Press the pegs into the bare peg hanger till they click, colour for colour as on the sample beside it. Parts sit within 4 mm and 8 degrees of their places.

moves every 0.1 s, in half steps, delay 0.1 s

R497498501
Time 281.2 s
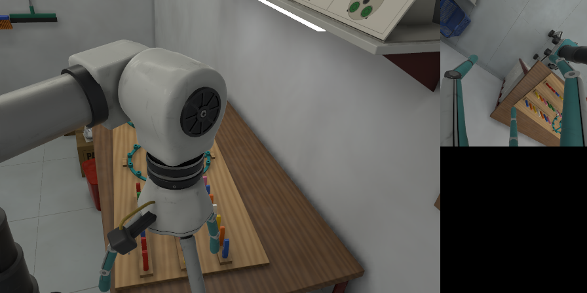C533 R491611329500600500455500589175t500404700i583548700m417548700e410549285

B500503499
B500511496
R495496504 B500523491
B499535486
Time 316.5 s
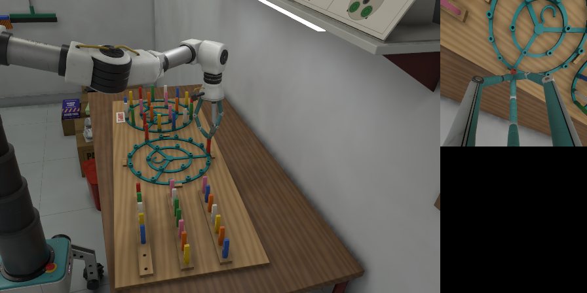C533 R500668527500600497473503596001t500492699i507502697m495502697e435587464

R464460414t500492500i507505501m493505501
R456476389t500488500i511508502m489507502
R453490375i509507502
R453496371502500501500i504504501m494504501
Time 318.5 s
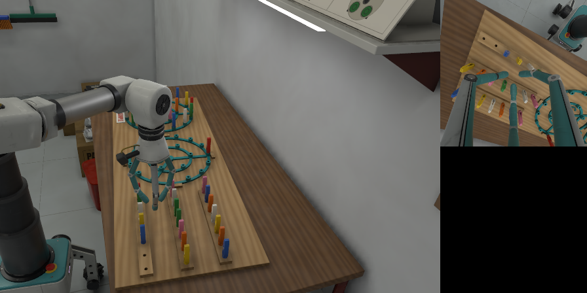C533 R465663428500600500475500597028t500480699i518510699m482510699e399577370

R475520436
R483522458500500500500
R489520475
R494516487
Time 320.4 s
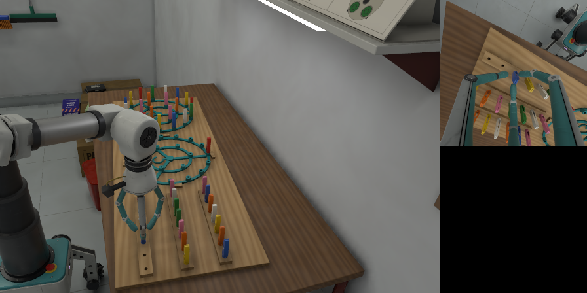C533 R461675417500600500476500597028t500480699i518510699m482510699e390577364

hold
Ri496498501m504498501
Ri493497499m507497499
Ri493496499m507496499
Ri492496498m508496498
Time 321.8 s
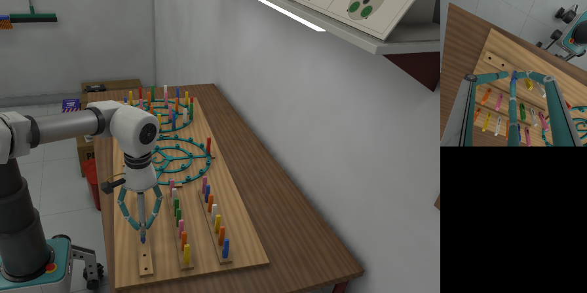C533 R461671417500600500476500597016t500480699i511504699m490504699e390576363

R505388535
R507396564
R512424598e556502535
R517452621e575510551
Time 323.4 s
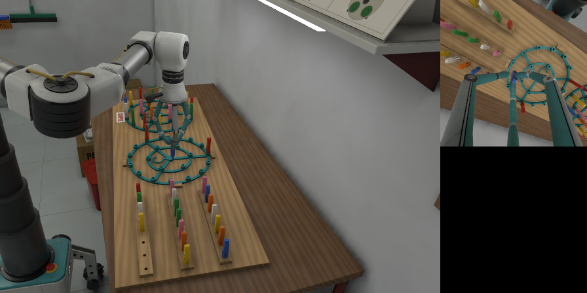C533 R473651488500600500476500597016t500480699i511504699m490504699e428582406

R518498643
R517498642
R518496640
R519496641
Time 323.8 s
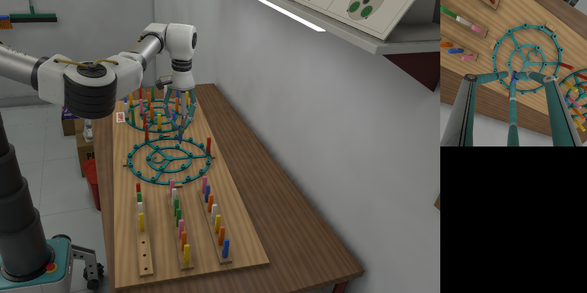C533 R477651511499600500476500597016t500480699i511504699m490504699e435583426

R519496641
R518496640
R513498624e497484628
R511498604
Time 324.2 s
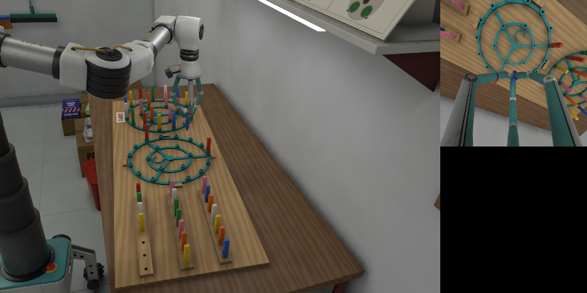C533 R480651533499600500476500597016t500480699i511504699m490504699e438583449

R508498577
R506498557
R504500537
R502502524
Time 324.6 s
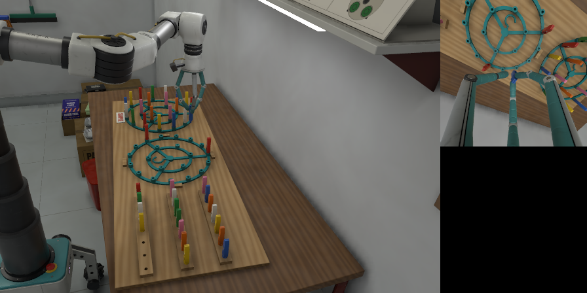C533 R482651546500600500476500597016t500480699i511504699m490504699e437580465

hold
hold
hold
hold
hold
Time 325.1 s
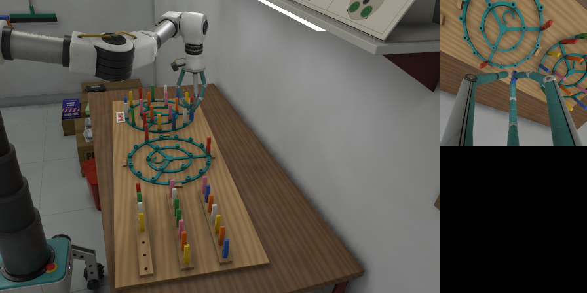C533 R483652548500600500476500597016t500480699i511504699m490504699e436580468

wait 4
R494528506497498501500
R492558509494498499500
R492584509
R496586507
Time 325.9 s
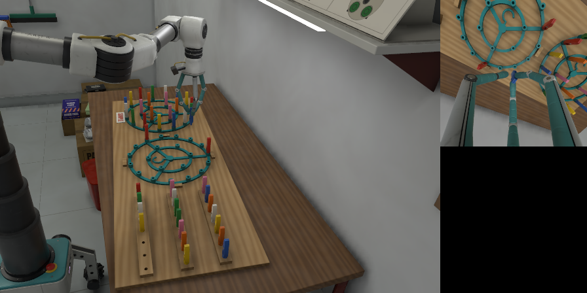C533 R482657548500600499475501597016t500480699i511504699m490504699e435582469

R496572502
R497554501
R497538501
R497530501
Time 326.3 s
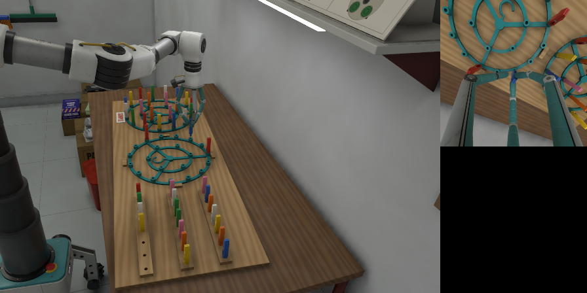C533 R482668549500600497475503597016t500480699i511504699m490504699e433588472

R497522501
R497516501
hold
hold
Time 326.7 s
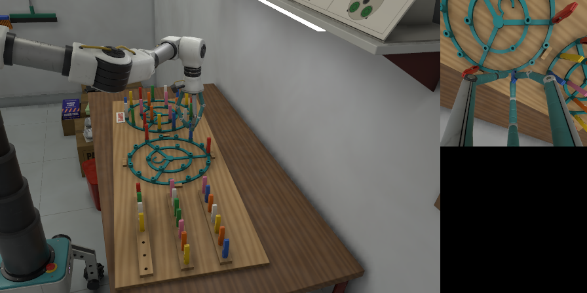C533 R482672549500600497475503597016t500480699i511504699m490504699e432590473

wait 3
Ri497500499m503500499
Ri500500501m500500501
Rt500499500i501500500m499501500
Rt500498500i501501500m499501500
Rt500497500i502501499m498501499
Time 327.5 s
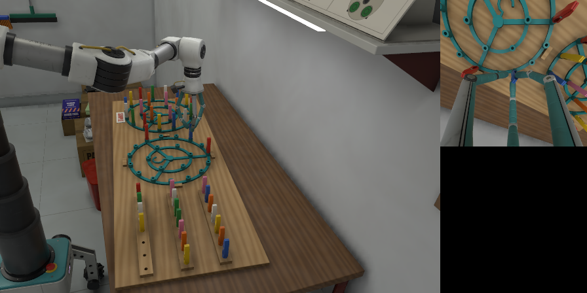C533 R482673549501600498475503597018t500479699i512504699m488504699e432591473

R497496501i502502500m498501500
R497484501t500501500i502502500m498502500
R497472501t500503500i504504500m495504500
R496462502
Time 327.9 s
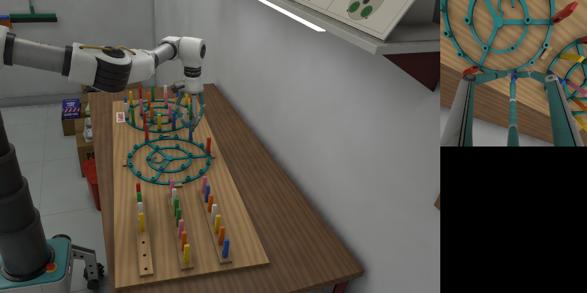C533 R482672549501600498475502597022t500478699i514506699m486506699e432590473

R494462503i503503501m497503501
R494472503
hold
R496492502m500501500
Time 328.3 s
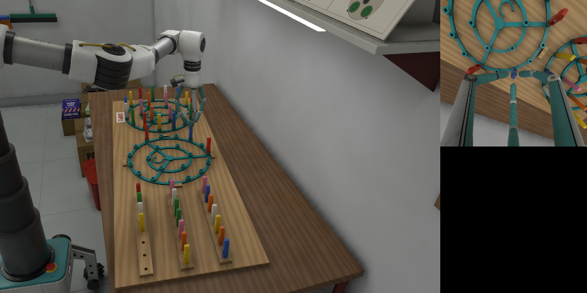C533 R482667549501600498475503597028t500480699i518510700m482510700e433588472

hold
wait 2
Rt500504501i494497500m506497500
hold
Rt500505501i494497500m506497500
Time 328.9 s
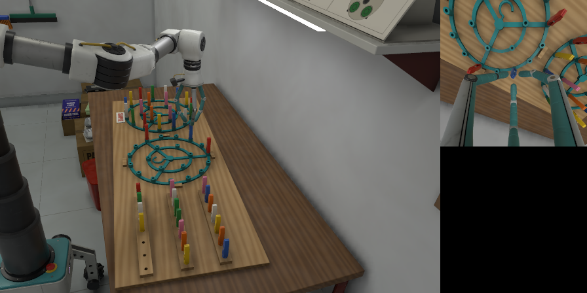C533 R482666549501600498475503597026t500481700i517509700m483510700e433588472

Rt500506499i493496499m506496499
Rt500507499i493496499m506496499
Rt500507499i493496499m507496499
Rt500507499i495497499m505497499
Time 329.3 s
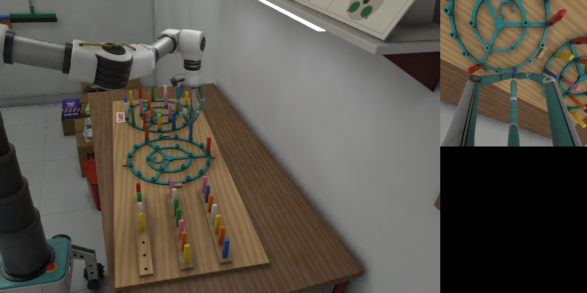C533 R482666549501600498475503597007t500488700i508504699m492505699e433588472

Rt500505499
hold
hold
R497504501e500496504
R497510501
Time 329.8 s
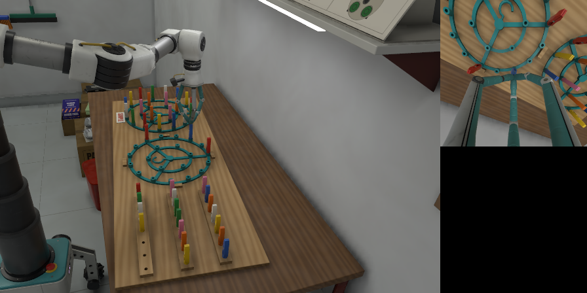C533 R482666549501600498475503597000t500493699i505503699m494503699e433588472

R497520501
R497526501
R497532501m504498499
R497540498i498500500m505498499
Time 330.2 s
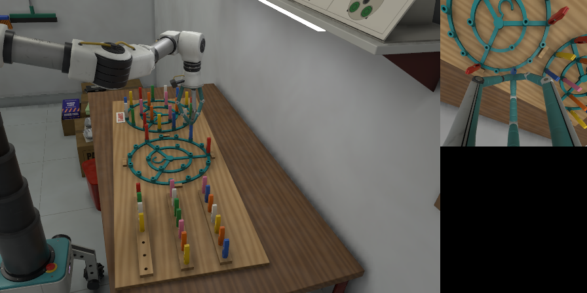C533 R482668550501600498475502597000t500493699i505502698m494502698e433588473

R497540498m503499499
R498538496498500503500m503500500
Rt500506498
Rt500507498
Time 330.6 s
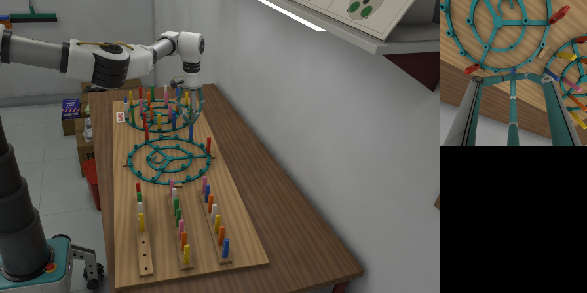C533 R482668550501600498475502597000t500493699i505501697m495501697e433588474

hold
R497536498
hold
R497532498t500502500m502500501
R497508498t500501500i499500501m501500501
R495482493t500499500i501500500m499500500
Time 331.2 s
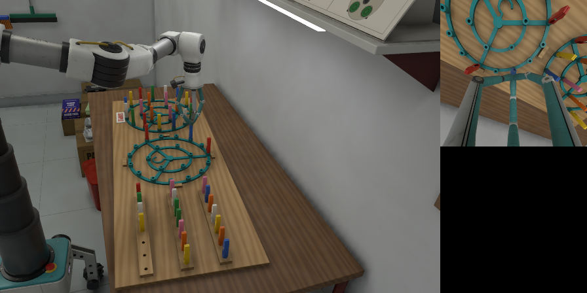C533 R482668550501600498475502597000t500493699i505501697m495502697e432588474

R492466470i501501500m499501500
R485456443t500498500i502501500m498501500
R478460406t500492500i507505501m493505501e526492381
R472476377t500488500i511507502m489507502e521498357
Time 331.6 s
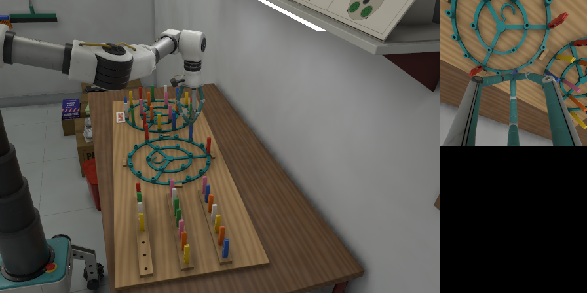C533 R482665546500600497475503597002t500492699i507503697m493503697e434588468

R472490361i509506502m491506502e510504344
R469496355e500506345
R469496355e489506348
R469496355500500500500e481502350
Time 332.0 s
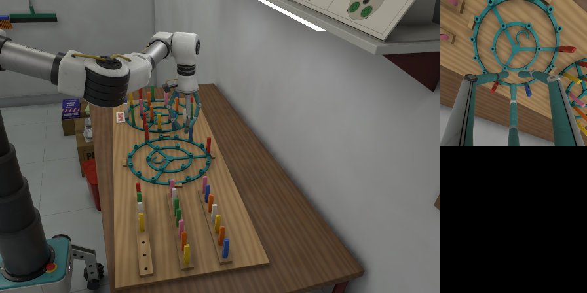C533 R478663525500600498475502597026t500480699i517509699m483509699e437588444

R469498355e474498355
R469498355
R469498355501500503500i501501500
R469498355
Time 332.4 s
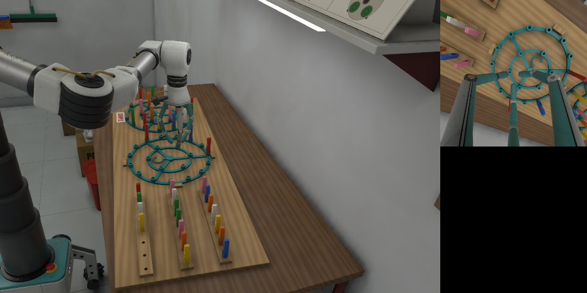C533 R473663502501600498475502597026t500480699i517509699m483510699e433588420

R469498355
R469498355
R471496356
R469496355
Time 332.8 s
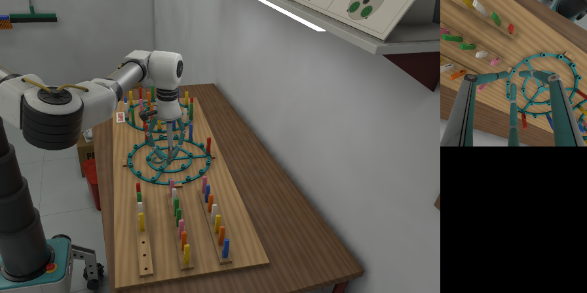C533 R469663478500600499475501597027t500480699i518510699m483510699e424586399

R469498355e418466387
R469496355500500500500
R469498355
R470500357
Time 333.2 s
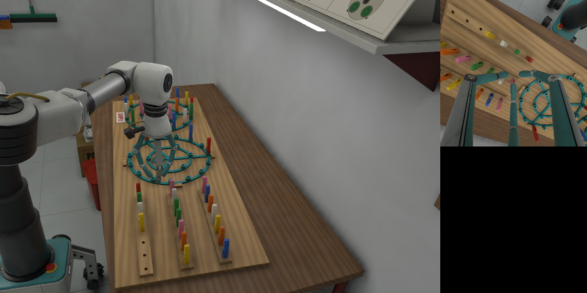C533 R464662455500600499475501597027t500480699i518510699m483510699e411582381

R474506374
R479512397
R484518428500500500500
R489522452
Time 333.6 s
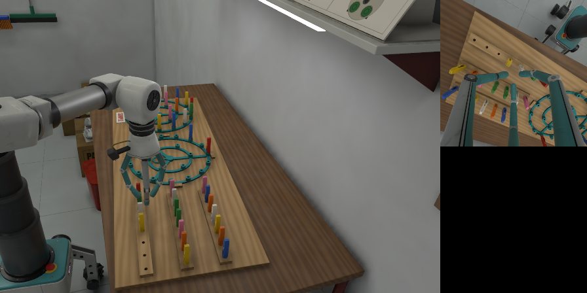C533 R460664434500600499475501597027t500480699i518510699m483510699e397577368

R493522473
R495516488
R498510496
R497504501
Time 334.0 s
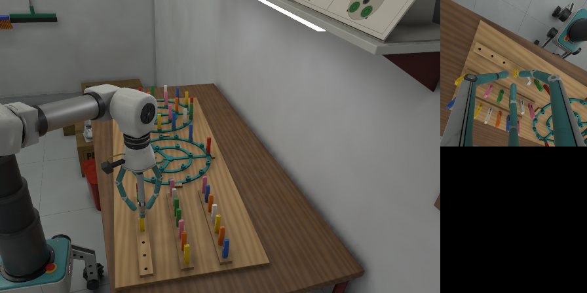C533 R459667427500600500475500597027t500480699i518510699m483510699e393576366

hold
hold
hold
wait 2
R496514502502502501500
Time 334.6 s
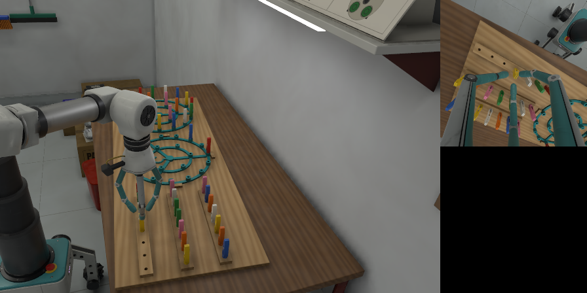C533 R458668427500600500475500597027t500480699i518510699m483510699e393577366

R495530501
R495538501500504500500
R495532501
R496520502
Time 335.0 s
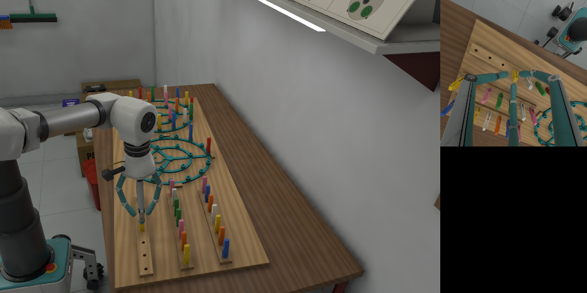C533 R458673427499600500476500597027t500480699i518510699m483510699e393578366

R497508501500500500500
R497502501
hold
hold
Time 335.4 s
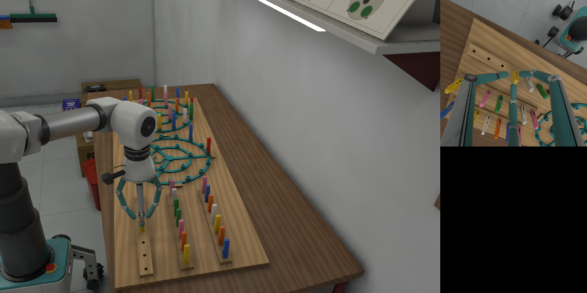C533 R458675427499600500477500597027t500480699i518510699m483510699e394579366

hold
Ri493496499m507496499
hold
Ri493496499m507496499
Ri493496499m507496499
Ri493497498m507496498
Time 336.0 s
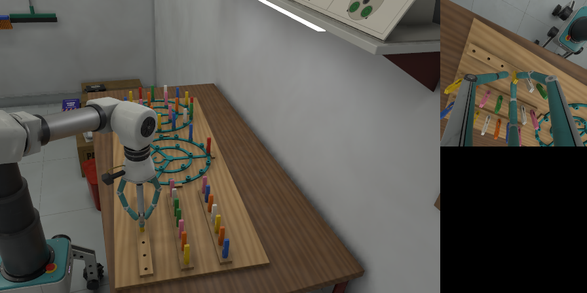C533 R458675427499600500476500597018t500480699i512507698m489506698e394579366

Rm507497498
Rm507499498
Rm507500498
hold
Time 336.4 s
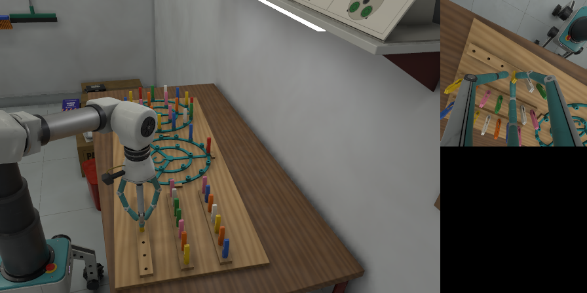C533 R458675427499600500476500597015t500480699i511505698m490503699e394579366

hold
R497478501
R498454503
R500420504
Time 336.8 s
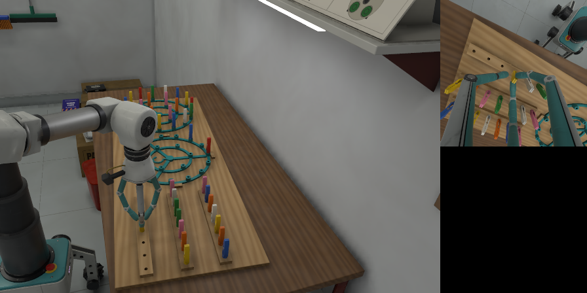C533 R458674427499600500477500597016t500480699i511505698m490504699e394578366

R502394513
R507388539
R518394568e544488528
R527424604e572500551
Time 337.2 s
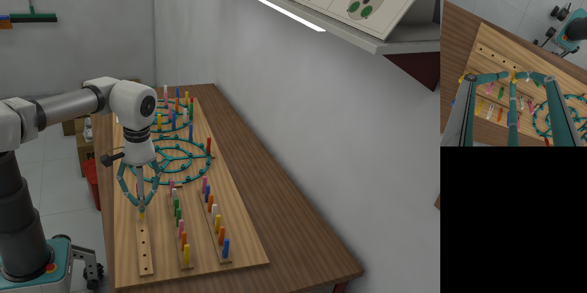C533 R459660429500600500477500597016t500480699i511505698m490504699e393575366

R536456625
R539480639
R541492644
R541496647
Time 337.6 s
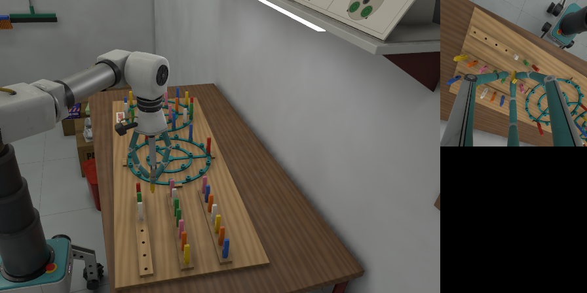C533 R464651446499600500476500597016t500480699i511505698m490504699e407576376

R540496646
R540496646501500498500e578514613
R541496644
R541498644
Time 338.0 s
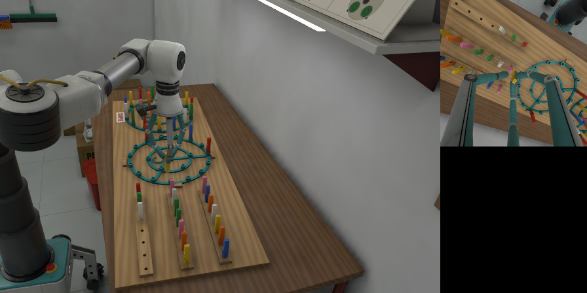C533 R472651469499600500476500597016t500480699i511505698m490504699e421580393

R541498644
R540498646
R540496646
R540496646
